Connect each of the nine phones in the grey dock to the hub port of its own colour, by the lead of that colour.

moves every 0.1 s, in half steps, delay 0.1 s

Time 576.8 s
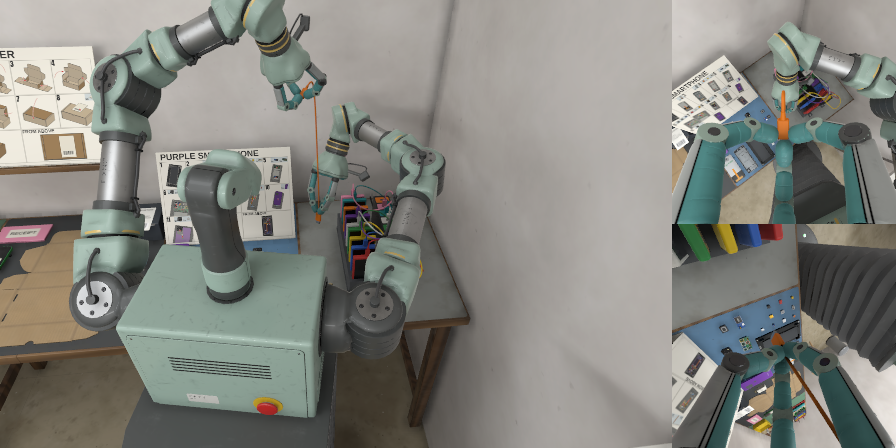C540 R492681477472586458448449431000t500493646i509502649m494501649e548630443 L484599464525587543597475495008t500514633i513492633m493496629e408581434

hold
B500498506
B500495518
Li495507495 B500491532
B500487544
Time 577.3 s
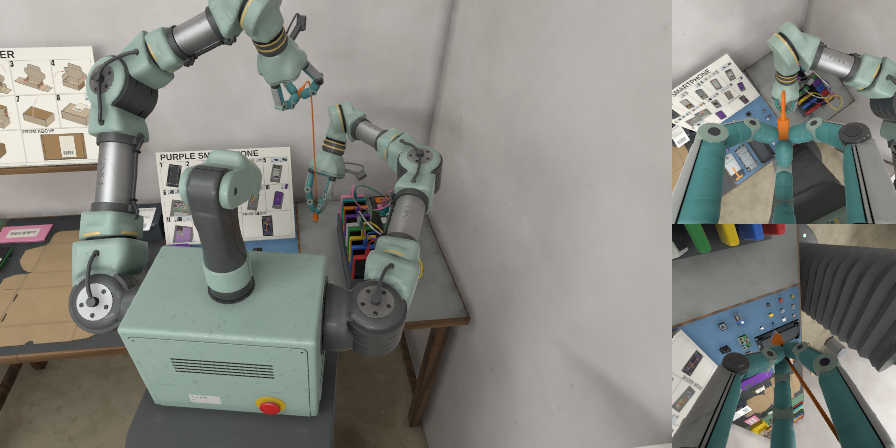C540 R489681477474586457450450429000t500493646i509502649m494501649e547630444 L481599465523587544597475498008t500514633i513492633m493496629e408581432

B500484555
B501482565
Lm500500501 B501480573
B501478578
B501477580
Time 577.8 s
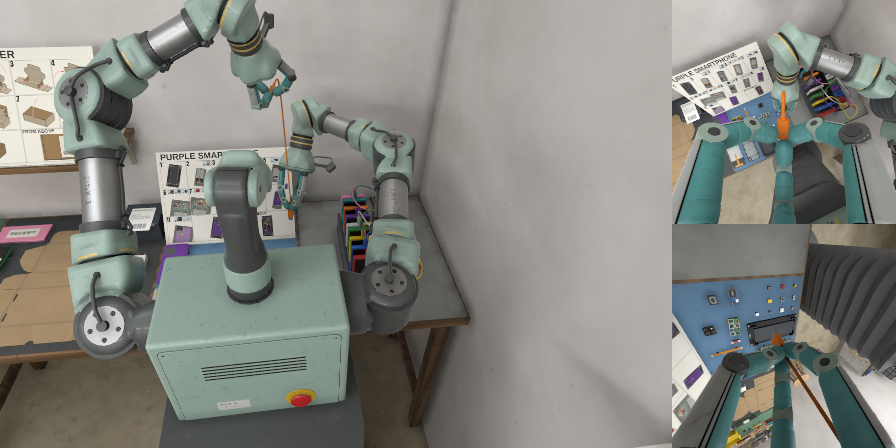C540 R470681480484586452467449420000t500493646i509502649m494501649e534630459 L465599466513587548595475519008t500514633i513492633m493496630e401581420

B501477581
B501478579
B501479575
L500498496502500500500 B501481568
B500483560
